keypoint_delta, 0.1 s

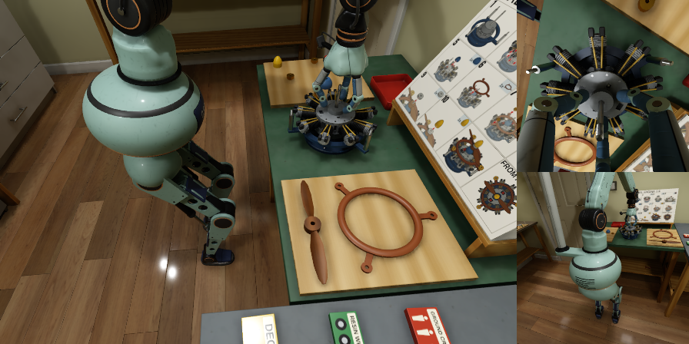R 179 430 617, -1 100 1, 100 1 2, 47, tips 0 -31 147, 27 16 146, -27 16 147. Base. Camera 1342, -3 74 67, 100 4 0

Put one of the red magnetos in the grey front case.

R509464530504500503493500494t500505500i497498500m504497500 B500500500
